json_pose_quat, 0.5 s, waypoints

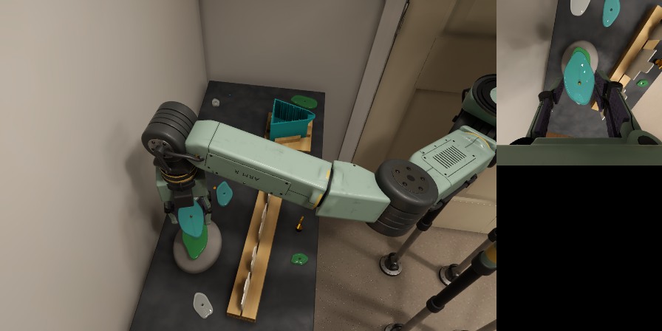R 808 246 158, 0 0 -100, -95 -31 0, 51. Camera 634 617 840, 9 -60 -80, -99 -15 0
{"arm": {"position": [0.808, 0.246, 0.158], "rotation": [0.000, 0.809, -0.587, 0.000], "gripper": 0.051}}

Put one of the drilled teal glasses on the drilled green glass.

{"arm": {"position": [0.809, 0.246, 0.096], "gripper": 0.047}}
